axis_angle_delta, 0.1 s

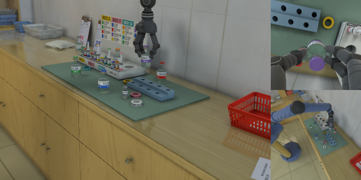R 419 -964 164, 0 -2 -100, 57 82 -2, 42, tips 0 -33 176, 15 32 178, -15 30 178. Base. Camera -1157 -1157 544, 93 14 -34, 17 -99 4

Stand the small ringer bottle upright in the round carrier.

position: 3.6 3.9 -0.5; rotation: 0.91 -0.42 0.03 0.5; gripper: 2.7; thumb: 0.0 1.3 -0.4; index: 0.0 -1.1 -0.3; middle: 0.0 -1.0 -0.3
base: 0.0 0.0 0.0
